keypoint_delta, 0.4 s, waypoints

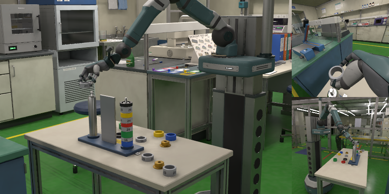R -280 327 1776, -33 70 -64, -87 4 49, 29, tips 15 15 124, 15 73 125, 7 45 64. Base. Camera 593, 0 22 98, 100 1 0

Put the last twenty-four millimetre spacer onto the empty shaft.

R528497476494505510518501490t501511499i501489498m500500500 B500500500
